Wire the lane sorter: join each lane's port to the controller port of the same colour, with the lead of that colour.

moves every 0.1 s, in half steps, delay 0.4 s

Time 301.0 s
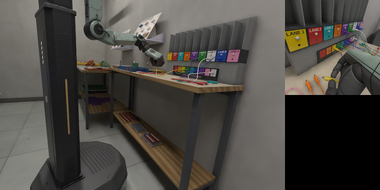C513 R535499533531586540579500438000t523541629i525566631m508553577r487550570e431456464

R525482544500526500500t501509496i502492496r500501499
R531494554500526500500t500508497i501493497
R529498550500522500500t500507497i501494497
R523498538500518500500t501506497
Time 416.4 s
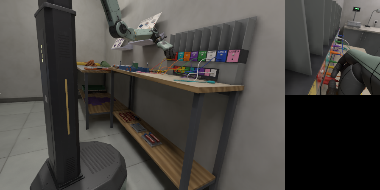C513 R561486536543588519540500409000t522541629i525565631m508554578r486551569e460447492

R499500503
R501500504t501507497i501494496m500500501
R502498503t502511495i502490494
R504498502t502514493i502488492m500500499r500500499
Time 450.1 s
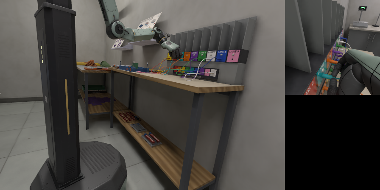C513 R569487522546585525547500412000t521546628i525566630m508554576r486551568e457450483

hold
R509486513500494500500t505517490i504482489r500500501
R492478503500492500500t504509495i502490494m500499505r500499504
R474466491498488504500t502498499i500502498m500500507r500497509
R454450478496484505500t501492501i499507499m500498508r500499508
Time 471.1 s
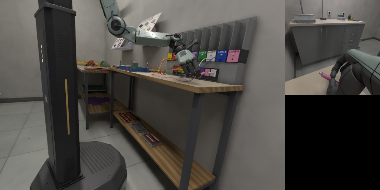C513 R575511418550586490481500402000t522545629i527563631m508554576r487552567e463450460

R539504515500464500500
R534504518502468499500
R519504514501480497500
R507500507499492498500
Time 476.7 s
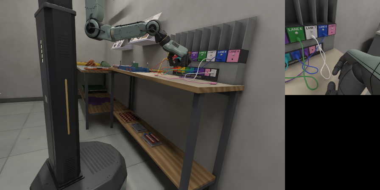C513 R554500453521587545591500460010t522535629i524577631m508552589r487549579e431456462

R473504542500464500500
R473506542501464502500
R474508544501464502500
R473514550501464502500
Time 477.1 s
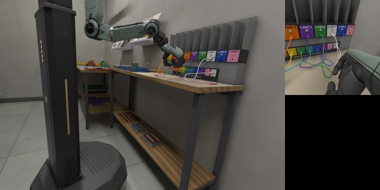C513 R548500463508587549599499486010t522535629i524577631m508552589r487549579e431456462

R472518555501464502500
R468526560500464500500
R469530562500466500500
R472530555501470502500
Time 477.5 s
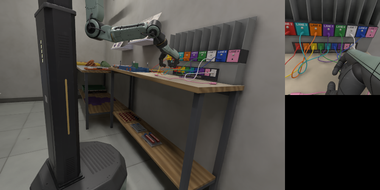C513 R541503474493587549599500514010t522535629i524577631m508552589r487549579e433456461

R479524543501476502500
R488514525502486499500
hold
hold
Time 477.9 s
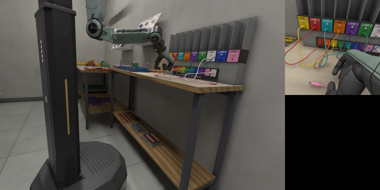C513 R534509487480587546592500539010t522535629i524577631m508552589r487549579e435456461

R499500498
R498502501
R494510509501502502500
R488520515
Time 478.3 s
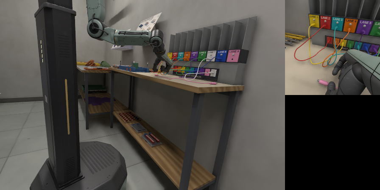C513 R532511490478587545589499545010t522535629i524577631m508552589r487549579e435456461

R490530514500502500500
R496532508
R498528501
R500520500
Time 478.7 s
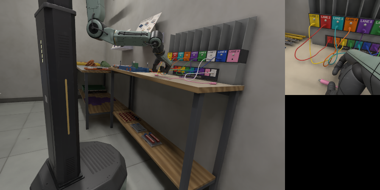C513 R531513491478586545590500544010t522535629i524577631m508552589r487549579e434456462

R502510499
R500506500
hold
Rt498501500i499499500
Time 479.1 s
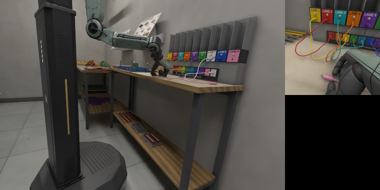C513 R530519492478586546590500544010t523535628i524577631m508552589r487549579e434456462

Ri500498500
R500504500t498504500i500495500
R500502500t499504500
Ri500495500
Ri500495500
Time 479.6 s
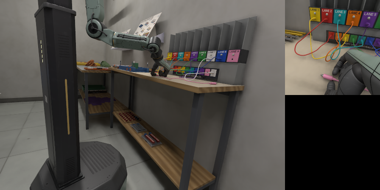C513 R530519492478586545590500544010t523535628i523577630m508552589r487549579e434456462

Rt499502500
Ri500495500
Rt499503500i500495500
Rt499504500
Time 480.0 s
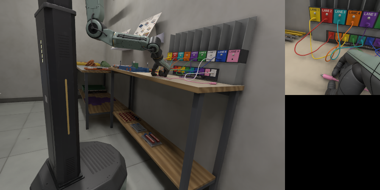C513 R530519492478586545590500544004t523539628i524572630m508552589r487549579e434456462

Rt499504501i500495500
Rt499501500i500498499
Rt500503498i501496497m500500498r500500498
R499500503m500500496r500500496
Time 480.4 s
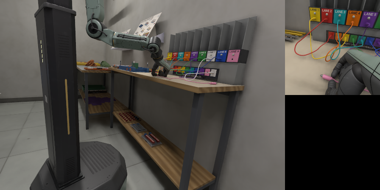C513 R530519492478586545590500544000t523541628i525566631m508552589r487549579e434456462

R502484499500504500500t500506498i501494497
R504466495500510500500t500507498i501494498m500500496r500500497
R508456487500522500500t501505498i501495498m500500496r500500497
R513458479500532500500i501496498m500500496r500500497
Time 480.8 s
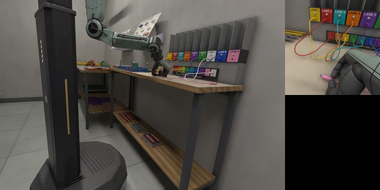C513 R530519492478586545590500544000t523541628i525565630m508552588r487549578e434456462

R518466476500536500500m500500496r500501497
R518478473500536500500t501506497i501495497m500500496r500501497
R519484471500536500500i501494497r500501497
R518488466500538500500t500507497m500501497r500501497
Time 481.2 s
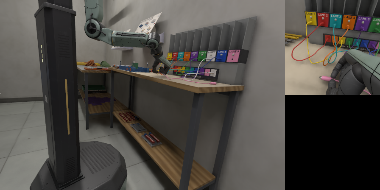C513 R532511490484586548595500532000t523542629i525565631m508552582r487549574e428456463

R520488465499538498500t501508496i501493496
R519488468499536498500t501509496i501492496m500502498r500501498
R519488468500536500500r500501499
R521490467498538501500
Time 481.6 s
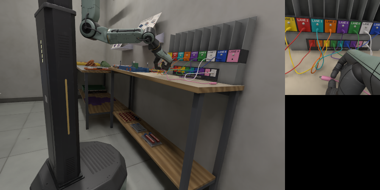C513 R537506484498586551600500504000t523542629i525565631m508552578r487550570e422456464

R522492468498538501500i502492495
R522492468500536500500
R523494465499536498500
R526494463499538498500
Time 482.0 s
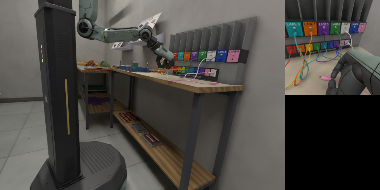C513 R542504476512586549597500475000t522542629i525565631m508554576r487551568e419456464

R529496461500538500500
R533498459500538500500
R534500460499536498500
R536500464499536498500
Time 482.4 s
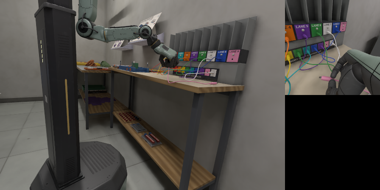C513 R547502468526586544586500449000t523542629i525565631m508554576r487551568e419456463

R539502469500536500500
R543502478500534500500
R547504490500526500500
R546504500500514500500
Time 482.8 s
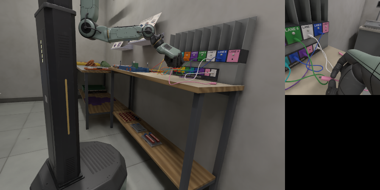C513 R555502459538586535568500427000t523542629i525565631m508554576r487551568e425456463

R527502504498506501500t501506497i500494497
Rt501504498i500496498
R499500498m500499501
R499500498r500500501
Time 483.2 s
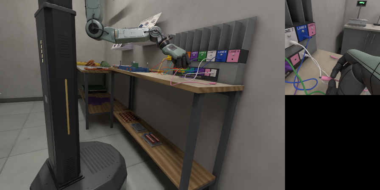C513 R565502454545586526550500413000t523542629i525565631m508554576r487551568e437456463

hold
Rm500500501
R503500501502500499500
R514506503504506492500
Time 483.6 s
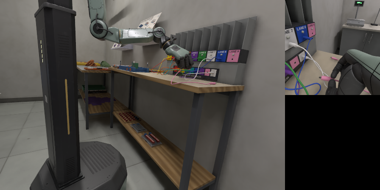C513 R568502455545586525549500413000t523542629i525565631m508554576r487551568e438456463

R528514505507512486500
R539516508508512487500
R545514506506508491500t501505498
R548510506501504494500t501506497i501495497
